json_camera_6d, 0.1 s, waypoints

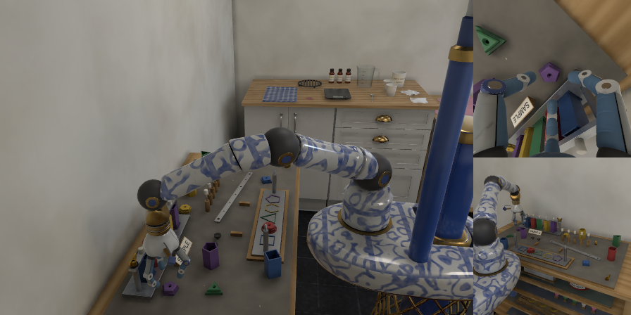R -191 314 1006, 4 89 45, -100 1 6, 57, tips 0 -36 146, 32 18 147, -31 18 146. Base. Camera 1681, -4 -89 -45
{"arm": {"position": [-0.191, 0.314, 1.006], "rotation": [-0.045, 0.448, -0.893, -0.998, 0.014, 0.057], "gripper": 0.057, "thumb": [0.000, -0.036, 0.146], "index": [0.032, 0.018, 0.147], "middle": [-0.031, 0.018, 0.146]}, "base": [0.000, 0.000, 0.000]}

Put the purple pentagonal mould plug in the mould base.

{"arm": {"position": [-0.192, 0.322, 1.011], "rotation": [-0.034, 0.443, -0.896, -0.999, 0.012, 0.044], "gripper": 0.057, "thumb": [0.000, -0.035, 0.146], "index": [0.032, 0.018, 0.147], "middle": [-0.031, 0.018, 0.146]}, "base": [0.001, 0.000, -0.001]}
